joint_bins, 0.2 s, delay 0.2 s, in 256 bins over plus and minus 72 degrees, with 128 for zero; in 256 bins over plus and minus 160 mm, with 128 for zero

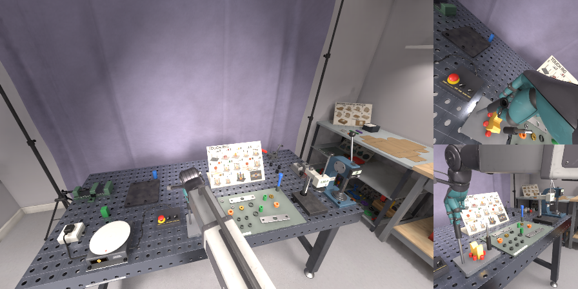R joints -20 96 124 -9 -63 16, 712 226 1064, -7 0 -100, 99 8 -6, 16, tips 15 30 122, 24 61 122, 6 61 123, -8 28 64, -17 31 56. Torso joints 712. Base. Camera 45 161 1720, 88 -11 -47, -12 -99 0

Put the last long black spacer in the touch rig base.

128 128 128 128 128 128 3 128 128 128 128 128 128 128 128 128 128 128 128 128 128 128 128 128 128 128
